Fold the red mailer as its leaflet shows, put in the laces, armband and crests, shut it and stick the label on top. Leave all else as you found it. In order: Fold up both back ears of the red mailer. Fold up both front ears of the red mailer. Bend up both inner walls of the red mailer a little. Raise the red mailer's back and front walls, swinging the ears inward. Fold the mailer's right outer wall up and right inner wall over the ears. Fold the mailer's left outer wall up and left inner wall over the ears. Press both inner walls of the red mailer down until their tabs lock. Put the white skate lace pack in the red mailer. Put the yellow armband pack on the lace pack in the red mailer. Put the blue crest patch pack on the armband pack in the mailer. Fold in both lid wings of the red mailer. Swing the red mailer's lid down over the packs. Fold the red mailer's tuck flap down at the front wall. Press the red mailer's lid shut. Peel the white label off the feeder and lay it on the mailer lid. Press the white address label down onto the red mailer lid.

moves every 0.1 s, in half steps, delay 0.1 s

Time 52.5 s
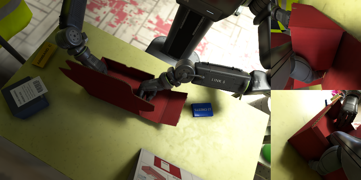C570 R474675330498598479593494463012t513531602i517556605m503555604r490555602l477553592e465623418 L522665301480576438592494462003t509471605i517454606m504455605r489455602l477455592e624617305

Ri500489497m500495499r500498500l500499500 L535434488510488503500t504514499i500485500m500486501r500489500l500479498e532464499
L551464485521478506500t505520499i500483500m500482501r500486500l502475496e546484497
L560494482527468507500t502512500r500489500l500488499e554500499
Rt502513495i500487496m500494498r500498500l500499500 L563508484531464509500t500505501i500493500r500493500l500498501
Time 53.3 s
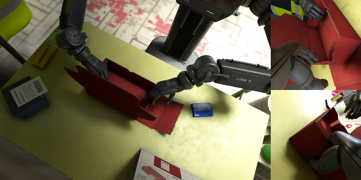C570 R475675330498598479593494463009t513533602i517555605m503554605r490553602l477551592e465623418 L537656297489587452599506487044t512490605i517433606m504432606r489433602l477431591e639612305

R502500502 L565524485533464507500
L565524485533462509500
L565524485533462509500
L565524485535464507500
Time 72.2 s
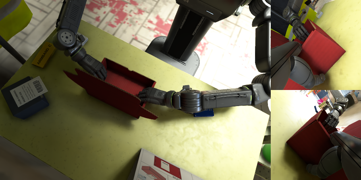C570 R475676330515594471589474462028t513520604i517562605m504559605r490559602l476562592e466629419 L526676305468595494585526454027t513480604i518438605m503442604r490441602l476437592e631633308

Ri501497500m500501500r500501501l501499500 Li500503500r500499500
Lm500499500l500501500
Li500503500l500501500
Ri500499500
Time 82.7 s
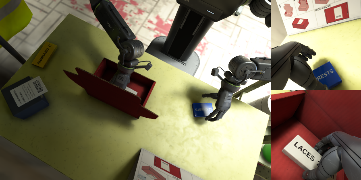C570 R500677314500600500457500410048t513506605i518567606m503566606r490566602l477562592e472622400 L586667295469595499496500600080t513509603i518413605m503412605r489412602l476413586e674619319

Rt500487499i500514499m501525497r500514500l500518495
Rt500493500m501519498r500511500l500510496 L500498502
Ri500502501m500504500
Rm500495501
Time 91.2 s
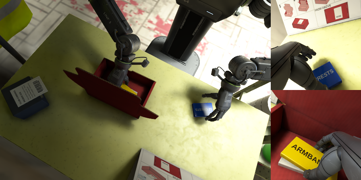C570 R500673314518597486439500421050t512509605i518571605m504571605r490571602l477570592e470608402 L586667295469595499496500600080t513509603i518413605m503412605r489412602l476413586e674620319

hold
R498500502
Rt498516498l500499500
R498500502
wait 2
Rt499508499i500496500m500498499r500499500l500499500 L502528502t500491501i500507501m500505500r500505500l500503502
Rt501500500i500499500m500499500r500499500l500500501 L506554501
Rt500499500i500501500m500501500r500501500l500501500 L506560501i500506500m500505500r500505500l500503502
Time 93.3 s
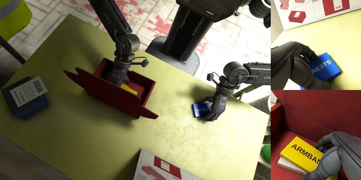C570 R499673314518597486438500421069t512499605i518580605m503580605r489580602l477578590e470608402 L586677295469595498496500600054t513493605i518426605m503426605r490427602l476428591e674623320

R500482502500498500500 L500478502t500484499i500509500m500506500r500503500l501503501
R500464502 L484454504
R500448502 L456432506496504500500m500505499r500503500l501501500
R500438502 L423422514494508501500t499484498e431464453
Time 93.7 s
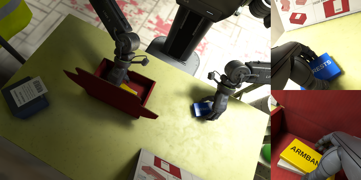C570 R499669314518597486439500421069t512499605i518580605m503580605r489580602l477578590e470607403 L585673295469595499496500600052t513493605i518427606m503428606r490428602l477429592e674623320

R500440502 L398428520494512499500e397430438
R485442516496498502500e502482504 L384438524494512499500e375410438
R460444542488496505500e479480566 L380446526494512499500e366408449
R430446565481492508500e468488606 L376452531494514499500e364408464
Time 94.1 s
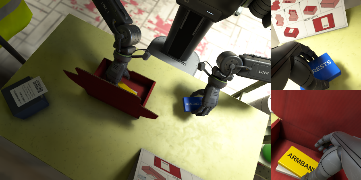C570 R498660315517597486439499420069t512499605i518580605m503580605r490580602l477578590e469603405 L569662298469595498502503600052t513493605i518428606m503428605r490428602l477429592e660615311

R411454577479490508500e467500630 L375458535494514499500e357404480
R397460575479490510500e475508631 L373462537496516498500e357402496
R390466565481488512500 L371466537498518498500e364416508
R385468556483486514500 L371472535500518500500e371442515
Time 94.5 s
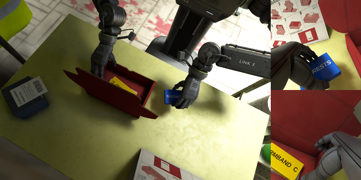C570 R483652326513596475444486418069t512499605i518580605m503580605r490580602l477578590e464601424 L548656303470595497510506599052t513493605i518428606m503428605r490428602l477429592e637599306

R382466544485486514500 L371476535500520500500
R378464528485484516500 L371486535502522500500
R376460510488480519500 L371494535504524500500
R382458484490476521500 L371506535506526501500m501504500l499501500e396520525
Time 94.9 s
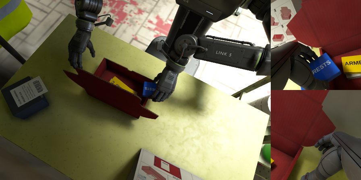C570 R463647332509594468453475415069t512499605i518580605m503580605r490580602l477578590e463603440 L526652308471596501521505598052t513493604i518427606m503428605r490428602l477429592e617592309

R393456457494472525500 L372522531506528501500e404530526
R416454426496470524500 L384546526506528503500e412546525
R444456401499468526500 L404572520506528501500e426562522
R475464390498470522500 L433580513506522501500e445566516
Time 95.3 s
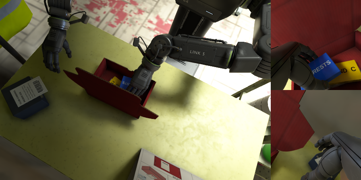C570 R446640324503594466470468410069t512499605i518580605m503580605r490580602l477578590e463601436 L505657313472596509536502593052t513493604i518427606m504428605r490428602l476429592e600595313

R501474391500476518500 L464568506e467552509
R515482414499482514500 L488548503e486534503
R517490448 L500528502
L502516502
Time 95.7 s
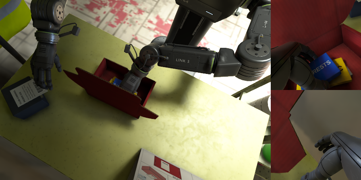C570 R444636308498594466486466407069t512499605i518580605m503580605r490580602l477578590e465601419 L499667314473595513543500590052t513493604i518427606m504428605r490428602l476429592e593604315

hold
L502502500500500502500
L504502500
hold
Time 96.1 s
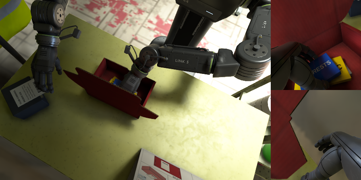C570 R445636306497594466487466407069t512499605i518580605m503580605r490580602l477578590e466601416 L499668314472595513543500590052t513493604i518427606m504428605r490428602l476429592e593605315

R504498500
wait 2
R506496499
hold
R506496499
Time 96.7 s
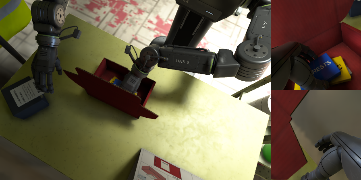C570 R445636306497594466487466407069t512499605i518580605m503580605r490580602l477578590e466601415 L499669314472595513543500590052t513493604i518427606m504428605r490428602l476429592e593605315

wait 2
Lt500486499i499507500m500503500l500501500
Lt500494500i500503500m500501500r500501500
Lt500501500i500499500m500499500r500499500l500499500
Lt500501500
Lt500501500i500498500m500498500r500498500l500498500
Lt500502500i500498500m500497500r500497500
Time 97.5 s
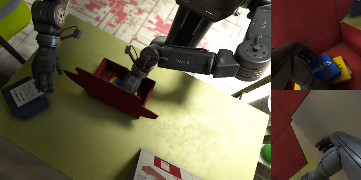C570 R446636306497594466487466407069t512499605i518580605m503580605r490580602l477578590e466601415 L499669314472595513543500590056t513495604i518426605m504426605r490427602l476428592e593605315

Lt500505500i500495500m500495500r500495500l500495499
Lt500509500i500493500m500493500r500492500l500490497
Lt500507500i500495500
Ll500495498
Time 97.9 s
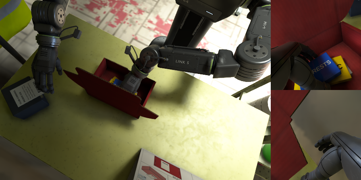C570 R446636306497594466487466407069t512499605i518580605m503580605r490580602l477578590e466600415 L499669314472595514543500590066t513500605i518421606m504421605r490422602l476423591e593605315

hold
L502496502t500499500
L502494502
L502486502l500501500
L502478500
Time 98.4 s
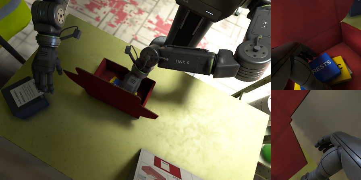C570 R446636306497594466487466407069t512499605i518580605m503580605r490580602l477578590e466600415 L499669314472595514543500590072t513503605i518419606m504418605r490418602l476418589e593605315

L502462500l501501501
L506446499
L532434497494498503500
L565432491486496505500l500499500e556448482
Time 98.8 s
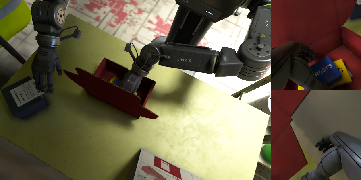C570 R446636306497594466487466407069t512499605i518580605m503580605r490580602l477578590e466600415 L499664314472595513543500590071t513503605i518419606m504418605r490418602l477418589e594602314

L599440482482492506500
L616450472481492506500
L623460461481492506500e610468473
L622466452480494504500e614474478
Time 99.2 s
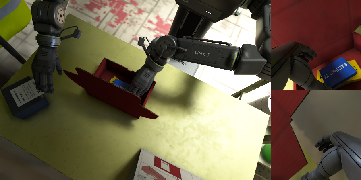C570 R446636306497594466487466407069t512499605i518580605m503580605r490580602l477578590e466601415 L511654311469595504540509591071t513503605i518419606m504418605r490418602l477419589e606595311

L617468440478498502500e617480484
L610470431478502500500e618486490
L598470418478506496500e610490497
L583468405477510494500e599490504
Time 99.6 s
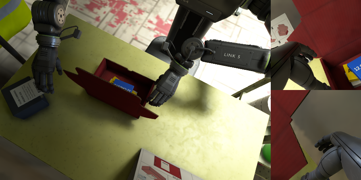C570 R446636306497594466487466407069t512499605i518580605m503580605r490580602l477578590e466601415 L530648302466594492538521590071t513503605i518419606m504418605r490418602l477419589e625591308

L553466392477518490500
L523462385475524486500
L483458387476528484500
L449460397478530484500e452480503
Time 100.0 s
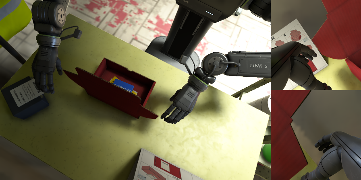C570 R446636306497594466487466407069t512499605i518580605m503580605r490580602l477578590e466601415 L540643285470594483547530583071t513503605i518419606m504418605r490418602l477419589e638589309

L427464417482528486500e424478504
L418470440485522489500e412484505
L434480464489514495500e430492505
L460488484494508499500
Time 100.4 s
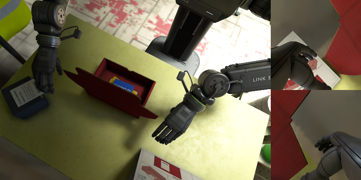C570 R446636306497594466487466407069t512499605i518580605m503580605r490580602l477578590e466601415 L531637270475594478562533571071t513503605i518419606m504418605r490418602l477419589e630586309

hold
hold
hold
hold
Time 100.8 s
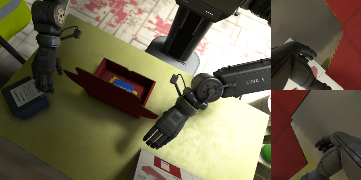C570 R446636306497594466487466407069t512499605i518580605m503580605r490580602l477578590e466601415 L526636267475594476565534568071t513503605i518419606m504418605r490418602l477419589e625585310

R510500497t500503500i500495500m500496500r500496500l500497501 L493500507t500496500i500504500m500504500r500505500l499504502
R518500496t500504500m500495500 L485500510t500495500m500505500r500506500
R524500498i500495500m500495500r500496500 L485502516i500504500l500505502
R524500504t500504500i500496500m500496500r500496500l499500500 L490502519t499496500i500504500m500505500r500504500
